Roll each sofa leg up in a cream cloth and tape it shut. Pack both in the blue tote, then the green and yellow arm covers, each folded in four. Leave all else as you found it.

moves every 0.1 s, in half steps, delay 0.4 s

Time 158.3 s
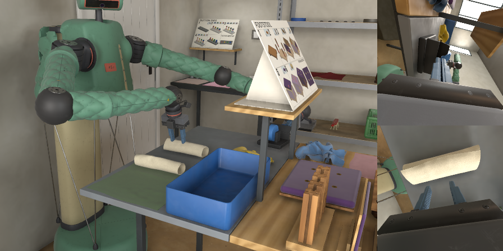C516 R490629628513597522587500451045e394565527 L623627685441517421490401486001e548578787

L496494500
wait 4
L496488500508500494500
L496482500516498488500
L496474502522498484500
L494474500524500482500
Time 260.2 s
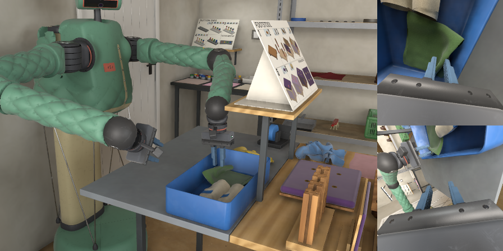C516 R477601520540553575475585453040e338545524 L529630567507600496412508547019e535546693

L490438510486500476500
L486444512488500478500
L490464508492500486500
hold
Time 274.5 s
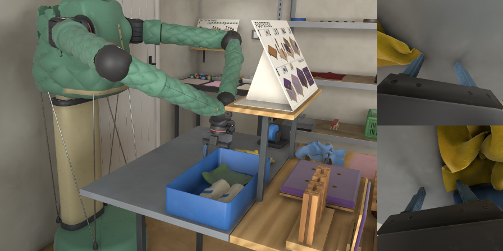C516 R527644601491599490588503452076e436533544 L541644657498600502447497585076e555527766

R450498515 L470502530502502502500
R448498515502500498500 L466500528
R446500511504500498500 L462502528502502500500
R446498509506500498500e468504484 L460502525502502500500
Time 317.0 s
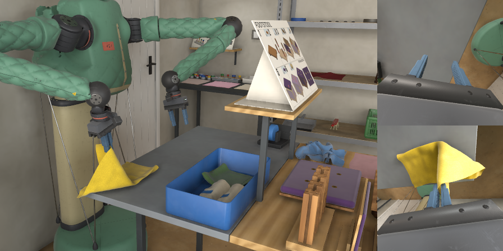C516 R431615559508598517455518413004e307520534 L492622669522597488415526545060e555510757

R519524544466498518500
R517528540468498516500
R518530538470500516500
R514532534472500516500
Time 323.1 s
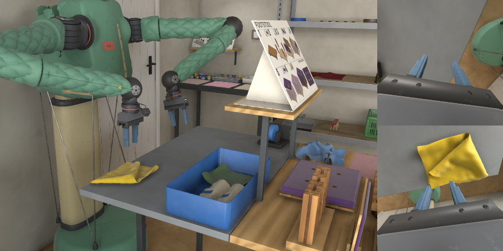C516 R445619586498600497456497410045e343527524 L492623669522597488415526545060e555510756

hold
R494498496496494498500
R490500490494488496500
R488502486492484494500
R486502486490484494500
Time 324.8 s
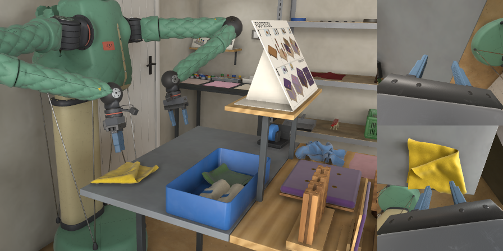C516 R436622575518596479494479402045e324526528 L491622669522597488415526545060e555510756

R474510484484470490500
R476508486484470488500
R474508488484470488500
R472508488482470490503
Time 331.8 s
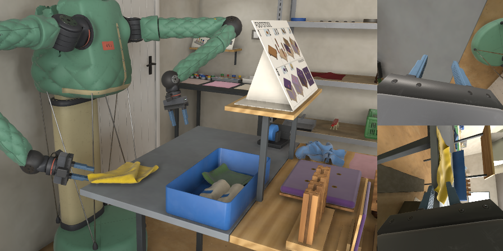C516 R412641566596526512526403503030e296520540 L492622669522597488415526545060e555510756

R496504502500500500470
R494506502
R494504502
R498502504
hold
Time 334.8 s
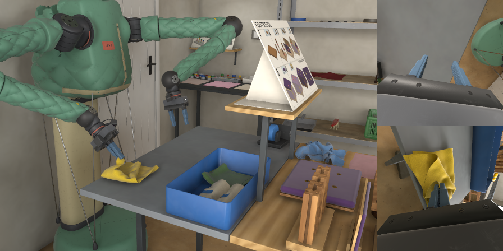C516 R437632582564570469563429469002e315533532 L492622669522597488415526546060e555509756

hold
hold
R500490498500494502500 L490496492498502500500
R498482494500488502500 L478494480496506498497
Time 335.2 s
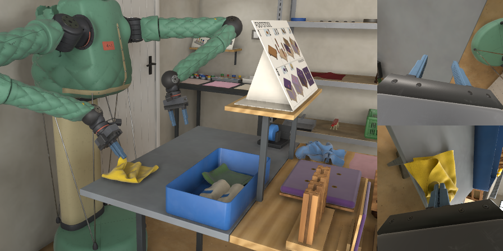C516 R438633584562572467563430466002e318536531 L491622669522597488415526545060e555509756

R496476490500482502500 L470494472492508498500
R494474488500480502500 L468492468492510498500
R492470486500478502500 L466492466490510498496e495508458
R492468484500474502500 L465492460490510498496e493508450
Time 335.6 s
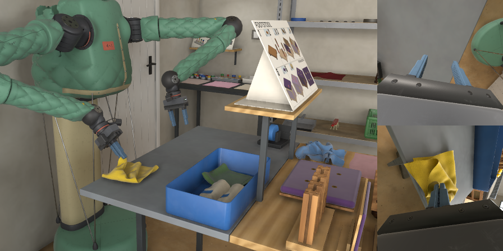C516 R438633584562572468563430467002e317535531 L491622669522597487415526546060e555510755

R490470482500474502500e476476510 L463492458490512496500e493512450
R486472480500472502500 L461492455488514496500e491514448
R482470478502468502500e478464510 L459494451488514498500e491516448
R482470478502470502500e456464523 L459494449488512498497e489518446
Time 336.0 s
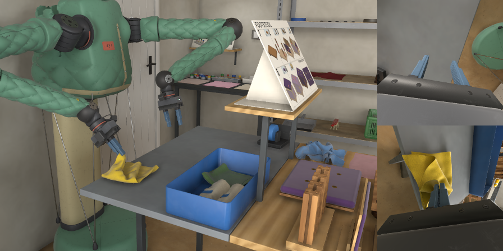C516 R437627580565573478569432477002e308527534 L484621660523595480419530550055e554512747

R480474478500472502500 L457496447488514496500
R476476478500472502500 L457494445488514496500
R476482480500472502500 L459494443486514496500e485514444
R476484480500474502500 L457496443486514498496e483514444
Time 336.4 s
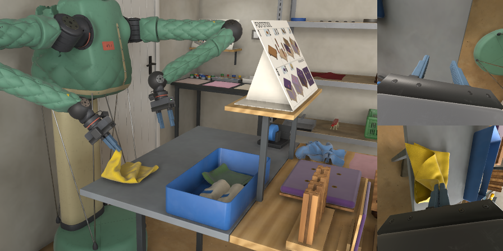C516 R435622576566574489573433490002e299516538 L477620651523593472424535554053e552514736

R476486482500476502500 L457496439486516498500e481514444
R478488486500478502500 L459498441486516496500
R480490490500480502500 L459498441486514496500
R484494492500484502500 L461498441488514498497e479520452
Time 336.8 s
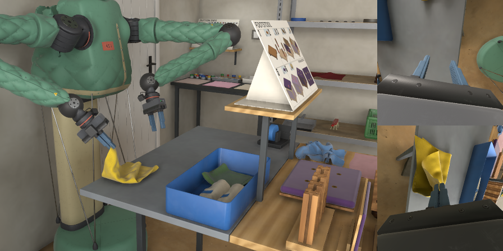C516 R430617570566575506575434507002e291508543 L467620637522589460432543559050e549518724

R492496498 L463498444488514498500e477514452
R496496502498496500500 L465498444486514496500e477516454
L465500446488514496500e479518458
L469500448488512498496e478516462
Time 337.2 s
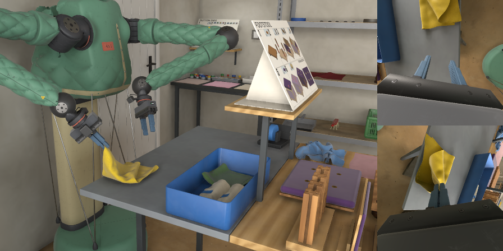C516 R426615566563576517574435519002e291497544 L458620624519584449440551562046e545522712

L471502450488512498500
L475502454490512498500
L477500458490512498500
L477502460490510498497e480514470
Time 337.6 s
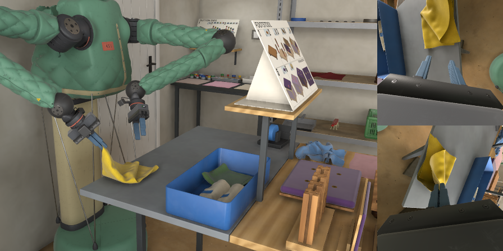C516 R425615565562576519573435523002e292494544 L450620611515579441448557563043e540525702

R500498506 L482502466492508498500
L484500470494508498500
L490498486
hold
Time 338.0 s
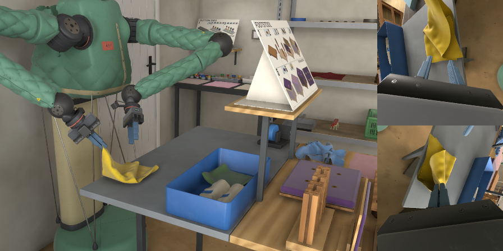C516 R425615565562576519573435523002e292494544 L444621599511574434454563563039e536529696

L500498502
hold
hold
hold
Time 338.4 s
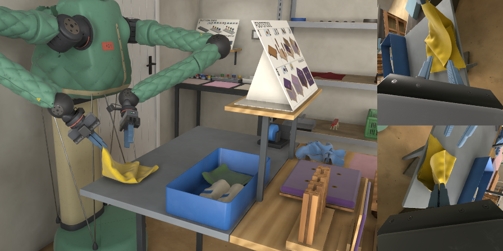C516 R425615565562576519573435523002e292494544 L441622593509571430458566562036e534530692

R500498506
hold
hold
hold
L494504504498498498500
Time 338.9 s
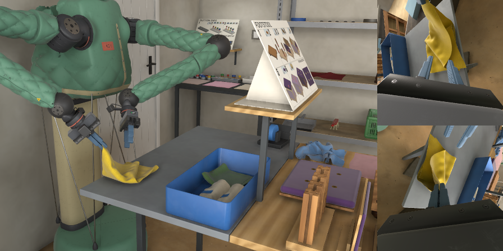C516 R425615565562576519573435523002e292495544 L441622593508571430458566562036e534531692

R500498506 L488512506498496498500
L484520506500494496500
L480524506500494496497e476530474
L478526506498494496500e476530474
L480526506498492496500
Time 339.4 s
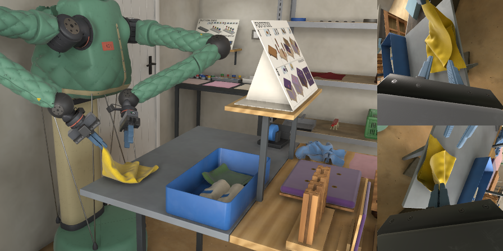C516 R425615565562576519573435523002e292495544 L441622593509571430458567562036e534532692

L480526506500492496500
L480524506500494496500
L482520506500494496500e478522478
L486516506e478512478
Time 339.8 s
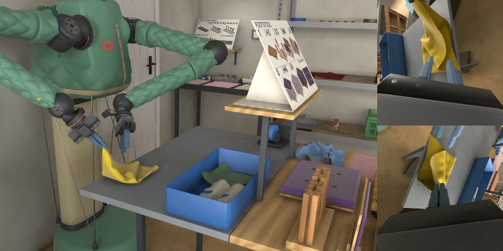C516 R425615565562576519573435523002e292495544 L437628594514570430457568559033e530538688

L492508504498498498500e488504486
Le496502494
hold
hold
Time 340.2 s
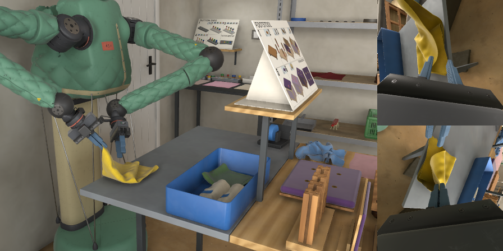C516 R425615565562576519573435523002e292495544 L433634594520570431456569557033e525544683

L498498496500496504500
L498502488500494508497
L498504482500492510500
L498502480498492510500
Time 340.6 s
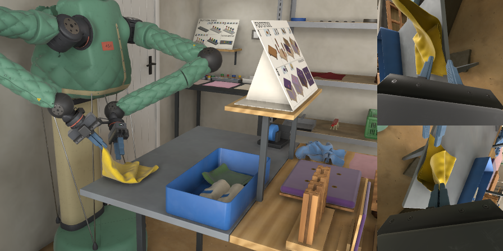C516 R425615565562576519573435523002e292495544 L432635595521569431456570556033e524545682

L500502478498490512500
L502502474498490514500
L502502474498488514500
L504500472496488514500
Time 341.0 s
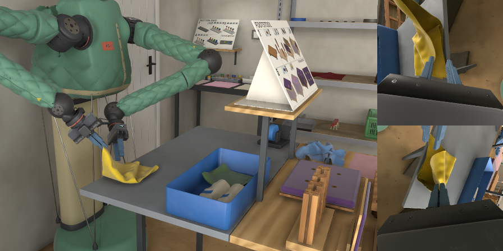C516 R425615565562576519573435523002e292495544 L432636592520570432451568555030e524548682

L504502474
L506500474
L506498476500500500500e490496486
L508496480e492490486
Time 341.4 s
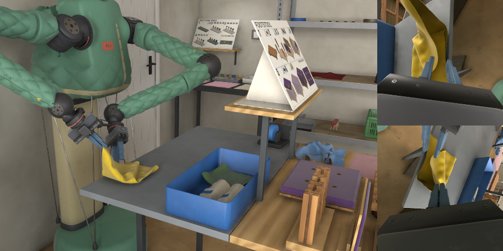C516 R425615565562576519573435523002e292495544 L432637586519571432440563549030e523553684

L508496482
L504496486
L502498494
hold
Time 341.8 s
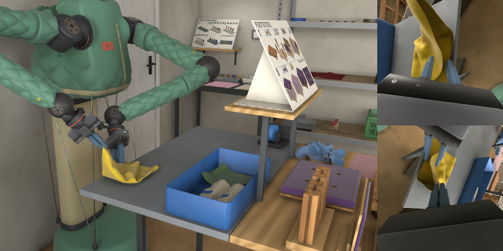C516 R425615565562576519573435523002e292495544 L434638580518571432436561547030e522555683

hold
hold
hold
L496498504500500500486
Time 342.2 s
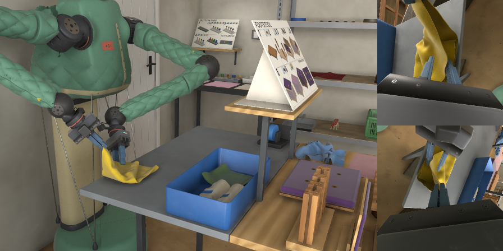C516 R425615565562576519573435523002e292495544 L435638576518571432436561547030e521554682

L492500506500500500470
L490502510
L490502510
L494500508
hold
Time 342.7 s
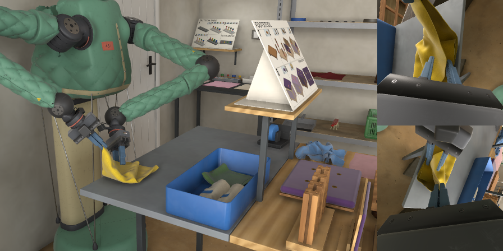C516 R425615565562576519573435523002e292495544 L435638577518571432436561547029e521554682

hold
hold
hold
hold
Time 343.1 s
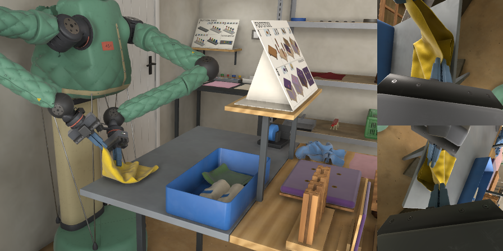C516 R425615565562576519573435523002e292495544 L433639578518571432436561547002e521555682

R500496506 L502490502500514496500
R502494508 L508484502500528490500
R504494510 L516476502500534488500e520434498
R506496514500502500500 L522472502500536488500e522424500
R508498520500508500500 L532470500500536488500e524420506
R508502524498514500500 L540470499500534488500e522424510
R512508526498518500500 L546476501500534488500e522434516
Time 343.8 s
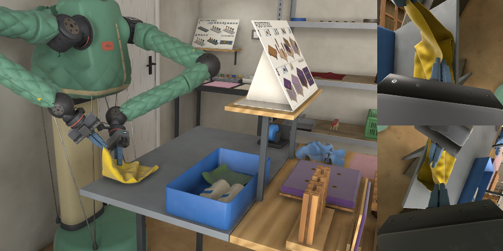C516 R425615565562576519573435522002e292495544 L434637578514571431444563553002e523550683

R516512528500520500500 L548482501500534488500e528464532
R518520530500520500500 L554488499500534488500e529484540
R522526532500520500500 L554494499500536488500e526494538
R526530534500520498500 L554502499500536488500e520492530
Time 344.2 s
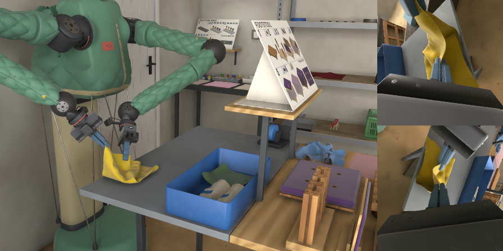C516 R426615568563576515574436518002e291498544 L441632577502570429466568565002e528534685

R530532534498518498500 L552508499500536488500e512486518
R528534532498518500500 L544514499500534488500e502472500
R528538534500520500500 L540518501500534488500e494460486
R526538536500520500500 L530518504500536488500e486448474
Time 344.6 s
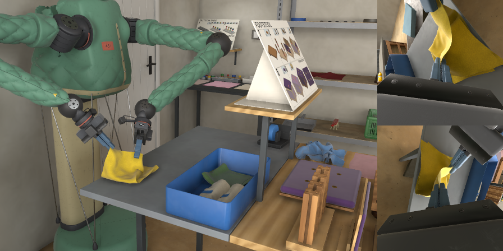C516 R430619574564576506576435507002e293509541 L452630577490571430490569571002e535528694

R522536536500520500500 L524514508500534488500e482446466
R514530536500520498500 L516512514500520492500
R506526536500518500500 L506512518
R500522536500518500500 L498512522e504528508
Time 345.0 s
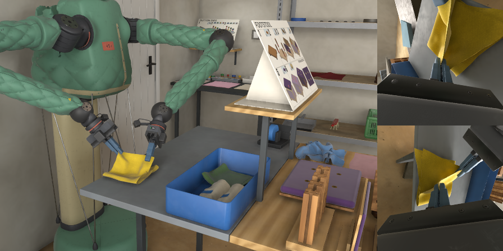C516 R437627581565576497576435497002e303521536 L463633576478572434515569571002e538523697

R494520534500518500500 L494510522
R492514526500518502500 L494506518
R492508516500518502500 L494502512e500520502
R494504510 L496500506e498514498
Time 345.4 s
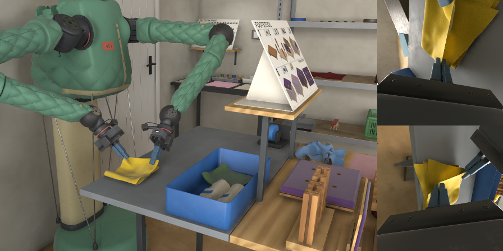C516 R441635588565575487574434486002e315534532 L466637578472573438530568567002e537518696

R494500504500504502500
R496498502
hold
hold
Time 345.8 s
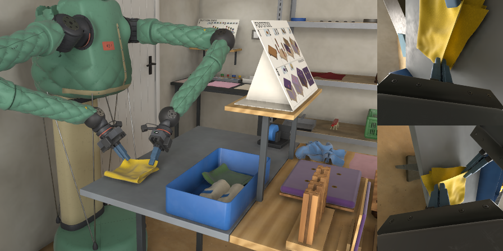C516 R440638593563575478571434475002e321542531 L465638582472573438530568567002e539525700

R498500506 L502498506
R498502510500500500511 L502500510500500500511e500512502
L502498510e500512502
R496496506500498502514 L500496506500498500506e496498492
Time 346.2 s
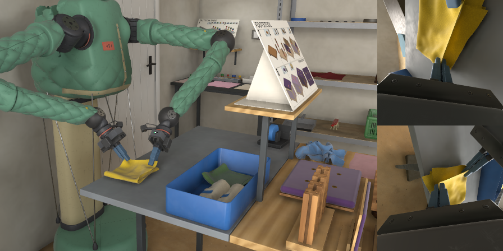C516 R440639593562575477570434474002e322543531 L464639582472573438530568567002e539526701

L498494504
R494496502500496500500 L498494506
R488498504500490502500 L504494514
R480500508502482504500 L508496522
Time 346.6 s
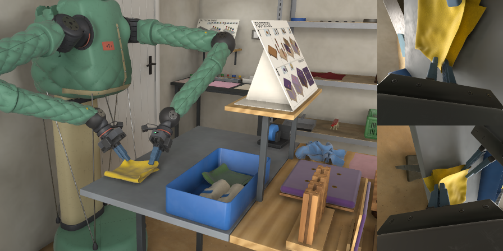C516 R440639594562575477570434474004e322544531 L465639583471573438530568567013e540528703

R474500508502478504500 L510496528500500498500e506500512
R468498504500474504500 L512494532502500498500e508498516
R466496498500472504500 L512490534506500498500e504480506
R464492492502472504500 L510484534508500496500
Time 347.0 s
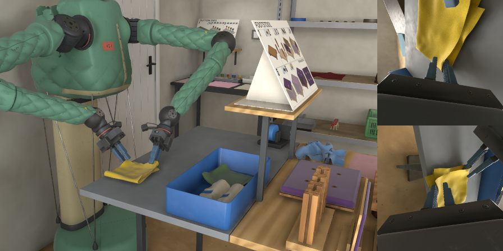C516 R439639594562576480572435477016e320542531 L465638584472574438530568567016e541527704

R462486482502474504500 L506476530512500494500
R464484476500478504500 L500474528514500494500
R476486484 L500480518510500496500
R492494496500496502500
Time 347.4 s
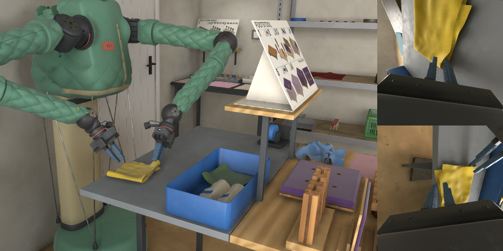C516 R432639595562578492577437491016e312533533 L468637590473575440530566569016e544526709

R500498502
hold
hold
hold
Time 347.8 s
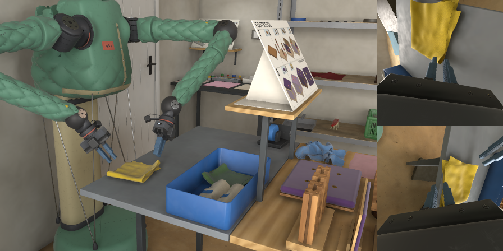C516 R425637590561579502579439502016e303522536 L469633595476581446533559574016e542513706

hold
R496496502 L496496502
hold
hold
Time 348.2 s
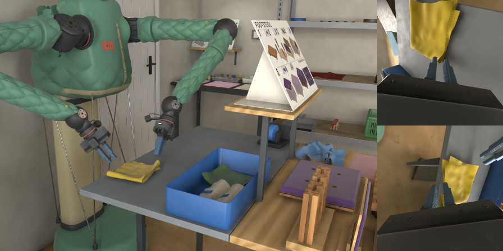C516 R426637590560580502580440502016e303522536 L469633595476581446532559574016e542512706

hold
R488492484500498498506 L492494508500494500500
R476486466500496496511 L488488510498488498500
R469480452500494494500 L484484512498484498500
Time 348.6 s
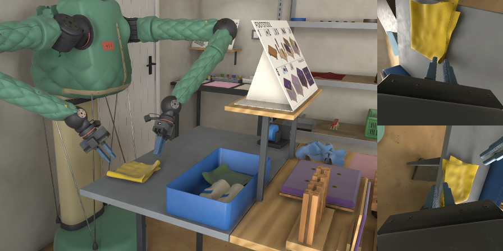C516 R425637590560580502580440502016e303522536 L469633595476581447533559574016e542512706

R467476446500494492513e452450527 L484484512498482500500
R467472434500494492500e452450531 L480486510498480500500
R473466426500494492506e462446528 L478486510496478498500
R481460420500494490500e480442520 L476484508496476498500
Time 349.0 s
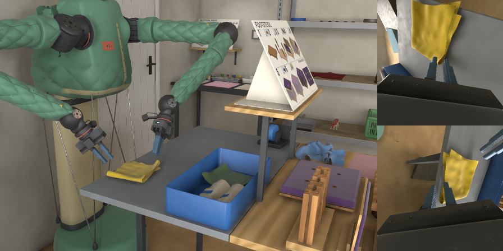C516 R422635585562579503579438504027e299518538 L467632596480581445529559576016e544516709

R489460424502492490505e500440508 L474486510496478498500
R497464434502494492500 L478490508496480498500
R503468446500496494500 L480492506498482500500
R505470454500496494506 L482492504498484500500
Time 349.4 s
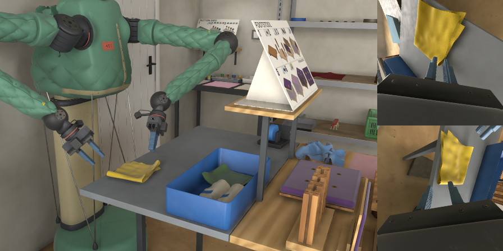C516 R416629569566575506574434507038e288505545 L463629598489580441517560578016e545528714

R511464450500496494500 L476492506498480498500
R519458440500494492505 L470492506496476498500e478542472
R525454438500494492500e542462485 L464494502496472498500
R529456444500494492506e534476486 L466498500496470498500
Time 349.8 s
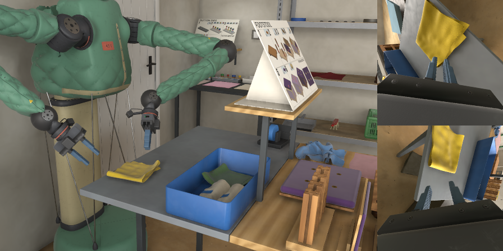C516 R416621555570571510570429509049e289492546 L458627599498579439505561579016e544538714

R529460452500494494500 L462500500496470500500
R527464460500496494500 L464500498496468498503
R518474476 L464504496496468498500
R506488492 L466508496496470498515
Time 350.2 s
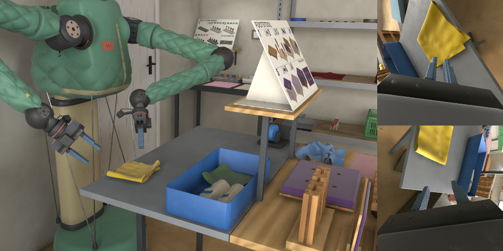C516 R420613542573567514566426512060e296482545 L452626599511578438492563577016e541546710

L466512496496470498500
L468512492496470498513
L472516490496470498500e449532447
L474518490496470498512e453506437
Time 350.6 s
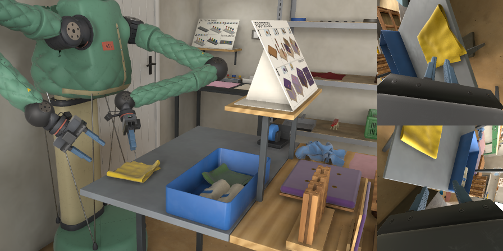C516 R426607534575565516563424513060e300478543 L444628598525576440474565572029e533558702

L476520490496470498500e453492433
L480522490496472498514e455488437
L484520490496474498500e457500449
L488522492498476498513e459510459
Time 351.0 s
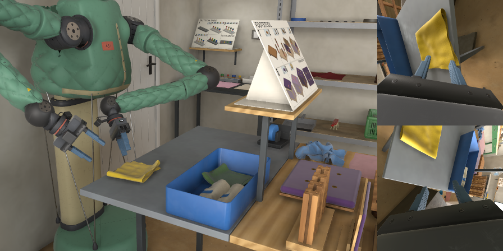C516 R426607534575564516563424513060e300478543 L438631595539574446460567562055e523568692

L492522494498476500500e460514467
L494522494498476500513e462508468
L496524494498478500500e464510472
L498520494498482498503
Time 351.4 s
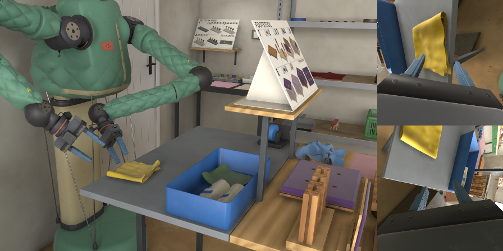C516 R426607534575564516563424513060e301478543 L434637592551572453449569551081e513567680

L502518496498482498500
L504516498498484500500e478508486
L502510500498490500500e484496484
L502502500
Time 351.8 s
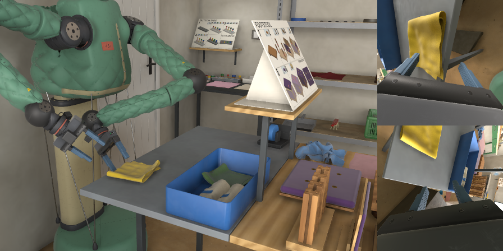C516 R426607534575564516563424513060e301478543 L433642590558571461441570540100e506568674

hold
hold
hold
hold
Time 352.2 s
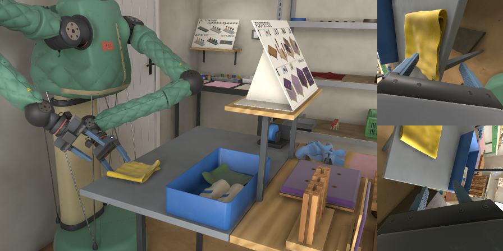C516 R426607534575564516563424513060e301478543 L434646589562570466438571534100e503570671

hold
L502496502
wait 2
L500498502
L500504502
L498510502
